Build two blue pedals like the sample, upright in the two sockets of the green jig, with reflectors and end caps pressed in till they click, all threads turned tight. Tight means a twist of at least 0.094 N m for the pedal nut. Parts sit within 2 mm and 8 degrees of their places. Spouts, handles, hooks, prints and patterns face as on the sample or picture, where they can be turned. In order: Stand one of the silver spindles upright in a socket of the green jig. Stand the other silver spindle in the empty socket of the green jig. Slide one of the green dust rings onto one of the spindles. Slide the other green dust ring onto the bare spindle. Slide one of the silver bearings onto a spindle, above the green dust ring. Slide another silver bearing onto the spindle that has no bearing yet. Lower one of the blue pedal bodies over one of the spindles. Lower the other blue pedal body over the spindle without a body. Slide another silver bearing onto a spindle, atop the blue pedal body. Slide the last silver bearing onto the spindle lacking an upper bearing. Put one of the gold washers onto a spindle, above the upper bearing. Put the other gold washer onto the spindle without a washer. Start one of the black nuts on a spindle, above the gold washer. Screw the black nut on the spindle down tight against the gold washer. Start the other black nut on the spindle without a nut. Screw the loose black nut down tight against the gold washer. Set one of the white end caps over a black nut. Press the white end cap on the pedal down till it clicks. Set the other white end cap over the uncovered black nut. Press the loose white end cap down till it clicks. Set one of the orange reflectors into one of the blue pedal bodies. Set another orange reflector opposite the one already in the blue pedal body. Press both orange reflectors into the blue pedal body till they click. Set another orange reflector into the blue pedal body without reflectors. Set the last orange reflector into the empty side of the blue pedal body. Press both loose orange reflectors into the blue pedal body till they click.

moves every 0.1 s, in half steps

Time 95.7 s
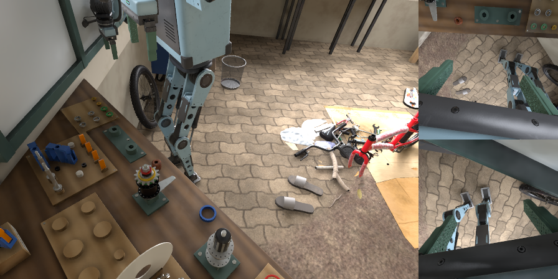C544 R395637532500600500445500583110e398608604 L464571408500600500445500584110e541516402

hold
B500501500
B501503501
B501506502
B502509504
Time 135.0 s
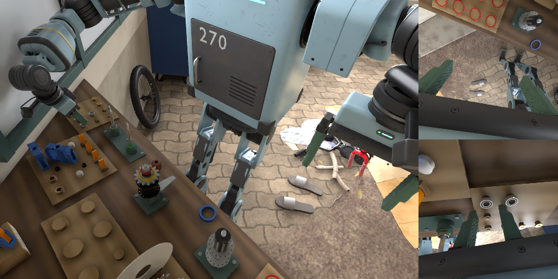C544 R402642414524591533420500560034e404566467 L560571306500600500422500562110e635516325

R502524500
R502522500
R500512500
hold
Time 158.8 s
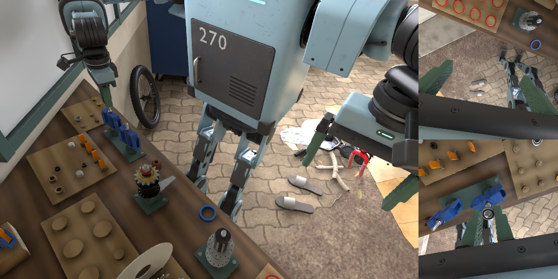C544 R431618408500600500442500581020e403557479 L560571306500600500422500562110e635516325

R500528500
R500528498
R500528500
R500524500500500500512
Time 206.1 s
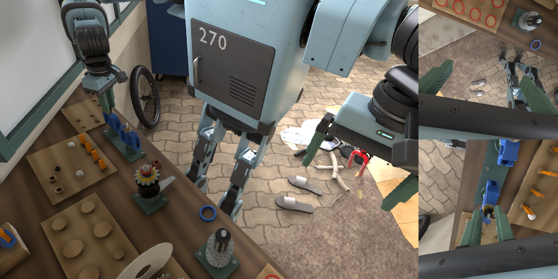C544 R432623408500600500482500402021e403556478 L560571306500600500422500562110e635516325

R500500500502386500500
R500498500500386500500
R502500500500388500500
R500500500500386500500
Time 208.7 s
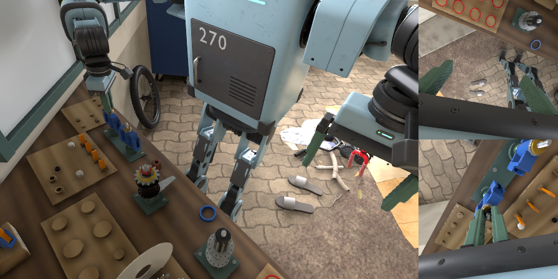C544 R431623408500600500491500400012e403555478 L560571306500600500422500562110e635516325

R500500500500614500500e500502500
R500500500500612498500
R500500500500614498500
R500500500500614500500
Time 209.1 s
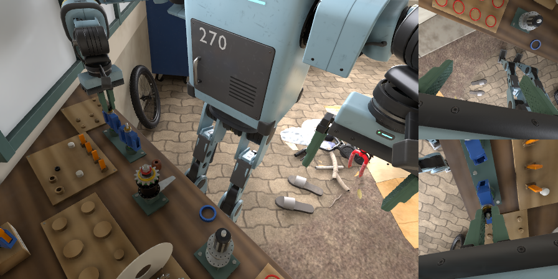C544 R431623408500600500420500440012e403556478 L560571306500600500422500562110e635516325

R500500500500614500500
R500500500500612500500e500504504
R500500500498612500500
R500500500498614500500
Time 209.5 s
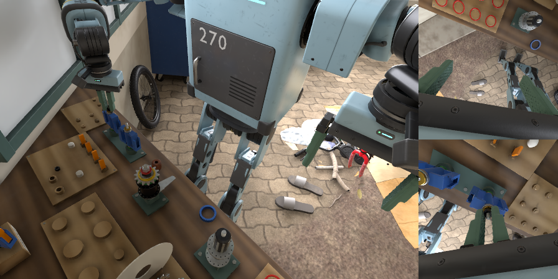C544 R431623408500600500400500509012e403558478 L560571306500600500422500562110e635516325

R500500500500614498500
R500500500500614498500e500504500
R500500500500614500500
R502500500498612500500
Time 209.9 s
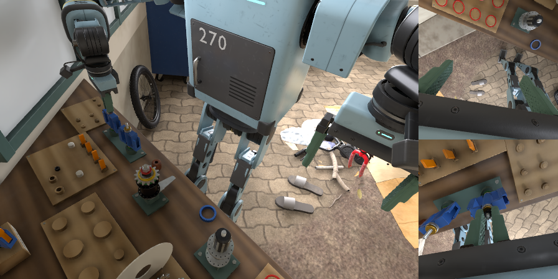C544 R431623408500600500449500586012e404560479 L560571306500600500422500562110e635516324

R502500500498612500500
R500500500500614500500
R500500500500610498500e502502500
R500500500498590500500
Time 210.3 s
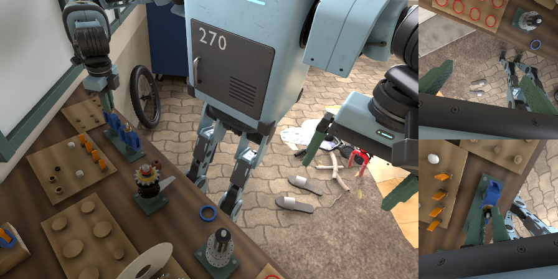C544 R432623408500600500528500596012e404561479 L560571306500600500422500562110e635516325

R500500500498568500510
R500500500500538500509
hold
hold
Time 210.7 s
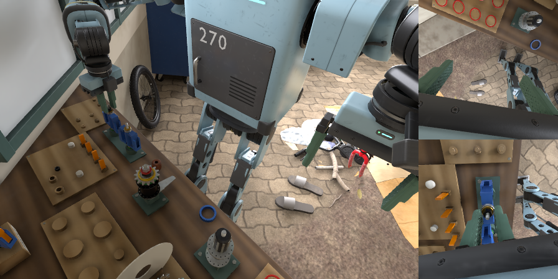C544 R432623408500600500557500582021e404562479 L560571306500600500422500562110e635516325

hold
hold
R500500500500454500500
R500500500500406500500
R500500500500388500500
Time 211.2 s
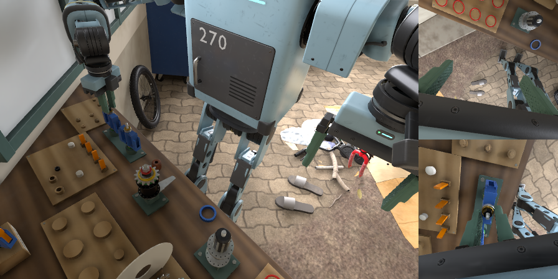C544 R431623408500600500527500596021e404561479 L560571306500600500422500562110e635516325

R500500500500388500500
R500500500500386500500e496488496
R500500500500386500500
R500500500502386502500
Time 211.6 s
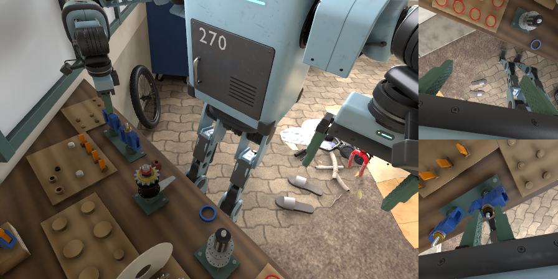C544 R431624408500600500456500590021e404560479 L560571306500600500422500562110e635516324

R500500500500388502500
R500500500500386500500
R500500500502388500500e498488496
R500500500502388502500
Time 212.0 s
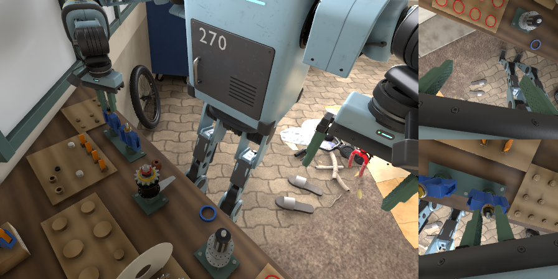C544 R432624408500600500402500518021e403558478 L560571306500600500422500562110e635516324

R500500500500386502500
R502502500500386500500
R500500500500386500500
R500500500502386500500e496488496
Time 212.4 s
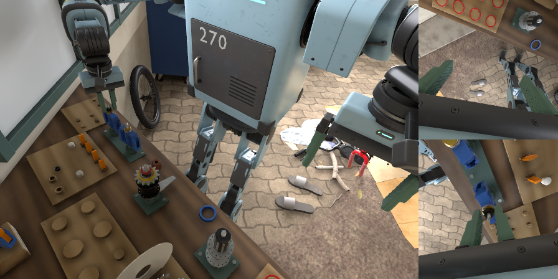C544 R432624408500600500415500447021e403557478 L560571306500600500422500562110e635516325

R500500500502388500500
R500498498500388502500
R500500500500388502500
R500500500500386500500
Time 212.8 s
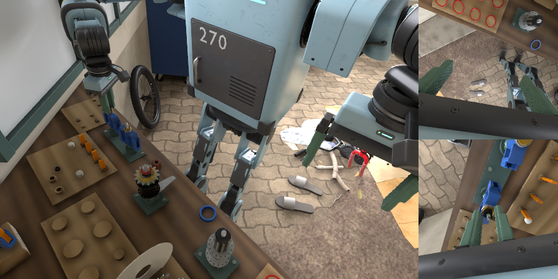C544 R432623408500600500492500400021e403555477 L560571306500600500422500562110e635516325

R500500500500386500500
R500500500500388500500e496488498
R500500500500386500500
R500500500502386502500
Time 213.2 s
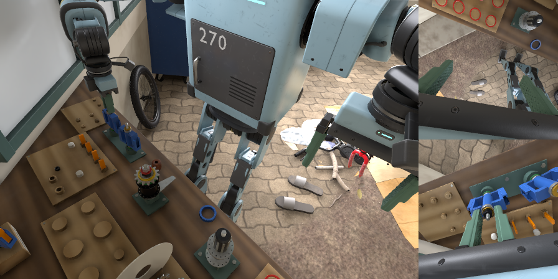C544 R432624408500600500569500427021e402553477 L560571306500600500422500562110e635516324

R500498500500390502500
R500500500500410500500
R498500500500432500500
R498500500500462500500
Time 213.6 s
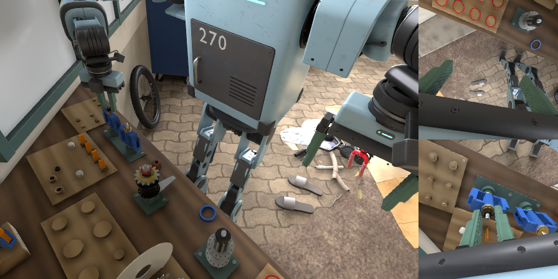C544 R432623408500600500599500487021e402553477 L560571306500600500422500562110e635516324

hold
hold
R502500500500500500479
hold
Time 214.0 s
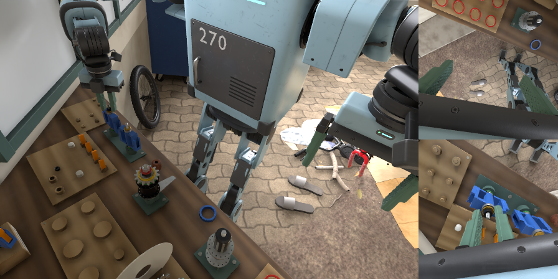C544 R431623407500600500600500492020e402553477 L560571306500600500422500562110e635516324

hold
hold
hold
hold
R500500500500546500500
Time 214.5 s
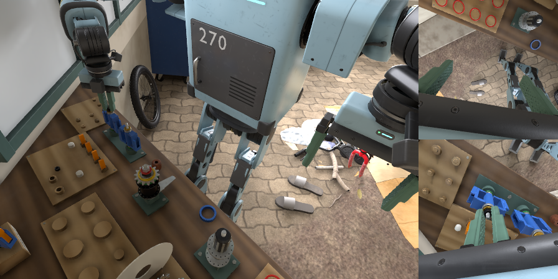C544 R432623407500600500599500489012e402553477 L560571306500600500422500562110e635516324

R500500500500590500500e500500500
R500500500500608498500
R500500500500608498500
R500500500500608500500
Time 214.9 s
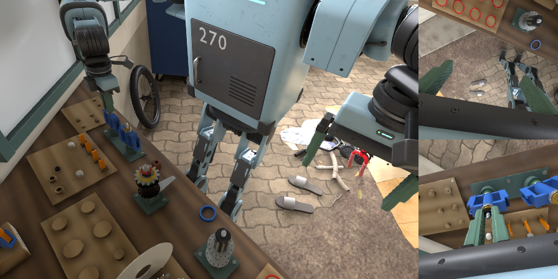C544 R431623408500600500562500422012e402553477 L560571306500600500422500562110e635516325

R500500500500608500500
R500500500500610500500
R500500500500610500500e500502502
R500500500498608498500
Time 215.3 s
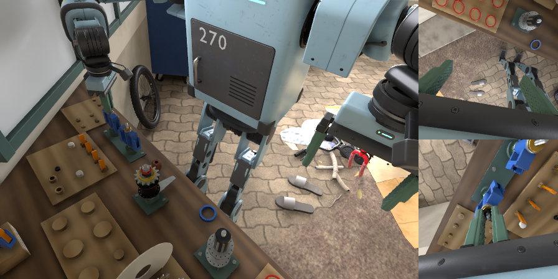C544 R431623408500600500497500400012e403555477 L560571306500600500422500562110e635516325

R500500500498608498500
R500500500500608500500
R502500500500608500500
R502500500500608500500e500502500
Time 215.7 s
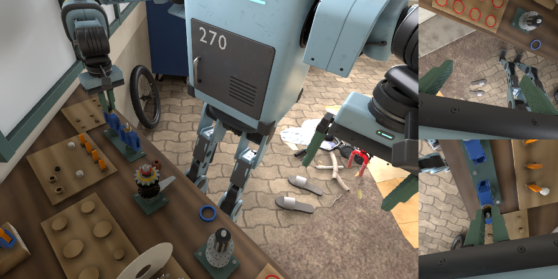C544 R432624408500600500420500440012e403557478 L560571306500600500422500562110e635516325

R500500500500608498500
R500500500498608498500
R500500500498610500500
R500500500500610500500
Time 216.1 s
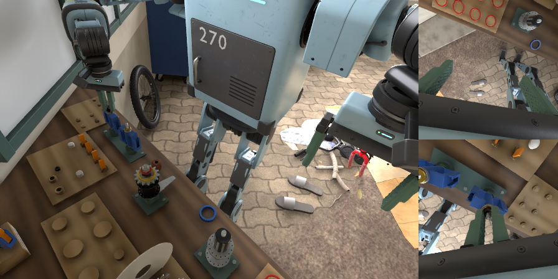C544 R431624408500600500401500516012e403558478 L560571306500600500422500562110e635516325

R500500500500610498500
R500500500498608498500e500502502
R500500500498608500500
R500500500500608500500
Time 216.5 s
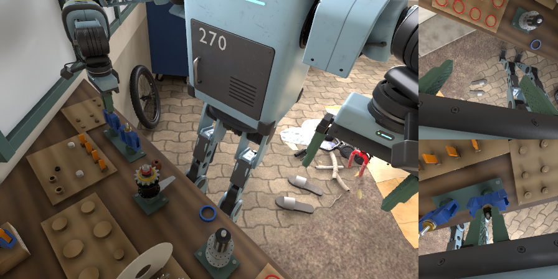C544 R431624408500600500435500576012e403559479 L560571306500600500422500562110e635516324

R500500500500608500500
R500500500500600500500
R500500500498588500500
R500500500498576500500e502498502
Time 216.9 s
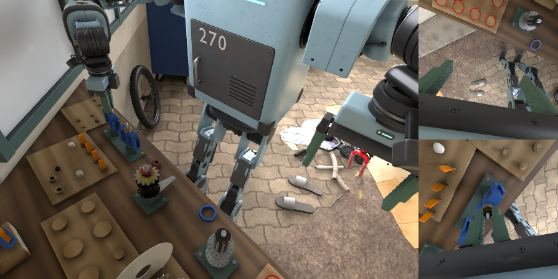C544 R431624408500600500508500600014e404561479 L560571306500600500422500562110e635516324

R500502500500560500500
R500502500500534500500
R500502500500514498500
hold
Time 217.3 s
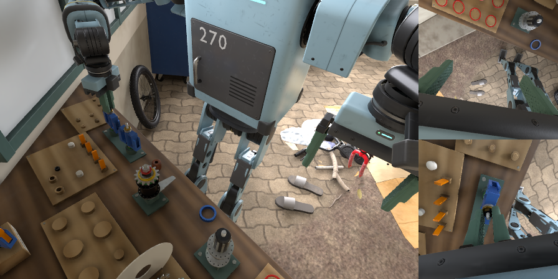C544 R431624407500600500530500595014e404561479 L560571306500600500422500562110e635515325

R500500500500500500500
R500500500500498500510
R500500500500498500508
hold
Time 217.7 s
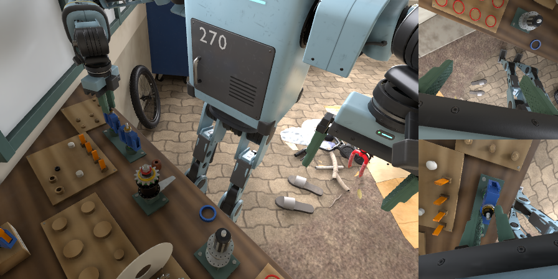C544 R431624407500600500529500596022e404561479 L560571306500600500422500562110e635516325

hold
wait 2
R474498501500474500500
R446496496500444500500
R431502480500424500500
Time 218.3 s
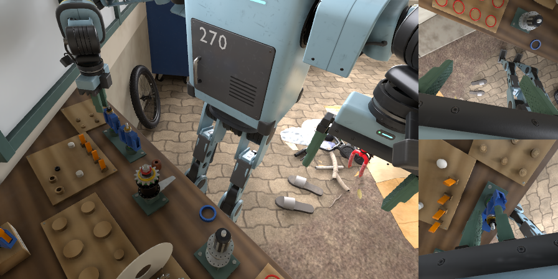C544 R424623407500600500503500600022e404560481 L560571306500600500422500562110e635516325

R429510460500416500500
R438520440500410500500
R446526426500406502500
R457532421500404502500e496512424
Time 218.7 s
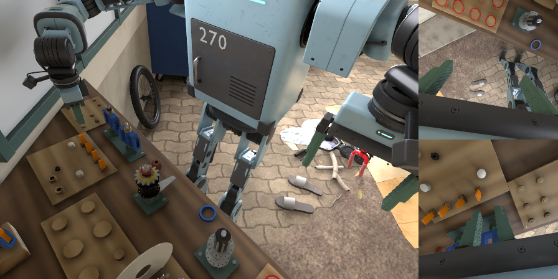C544 R412627396501600500448500585022e403562472 L560571306500600500422500562110e635516325

R463534419500406502500
R469536417500406502500
R475538417498406500500
R479542417498406500500
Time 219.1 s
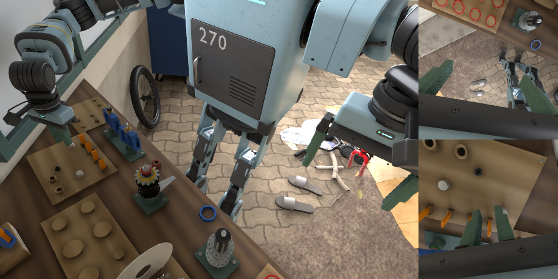C544 R404636377501600500403501524022e404565454 L560571306500600500422500562110e635516325

R482544421500408502500
R488540438500420502500
R493534456498438500500
R497522478498464500500e511502472
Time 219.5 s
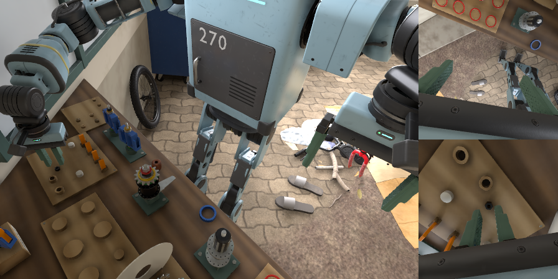C544 R401643365501600500403501475022e408569439 L560571306500600500422500562110e635516325

hold
R498500498
hold
hold
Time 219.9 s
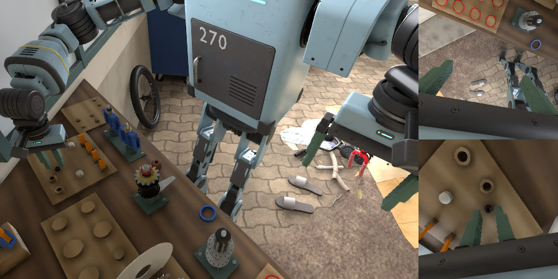C544 R401645364500600500405500469022e409568438 L560571306500600500422500562110e635515325

hold
hold
R500512500500494500500
R500524500500486500500
R500522500500488500500
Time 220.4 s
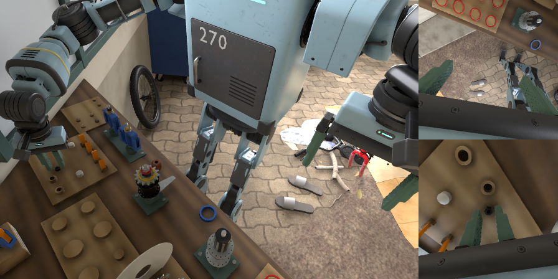C544 R401646364500600500406500466022e410569437 L560571306500600500422500562110e635516325

R500512500500494500500
hold
hold
R500500500500500500478
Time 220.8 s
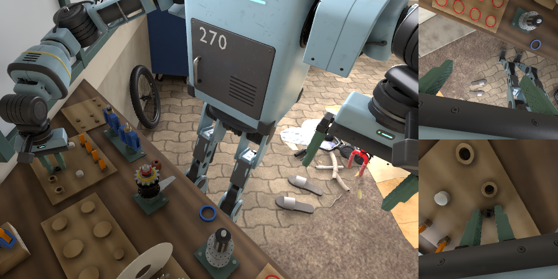C544 R401649364500600500407500462022e410570437 L560571306500600500422500562110e635516325

hold
hold
hold
hold
hold
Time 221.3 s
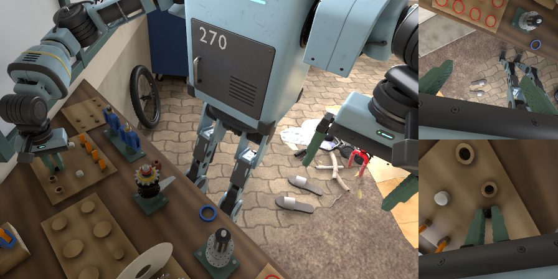C544 R401649364500600500407500462012e410570437 L560571306500600500422500562110e635516325

R510478504500470502500
R520458511500440502500
R531448517500420500500
R545452523500412500500
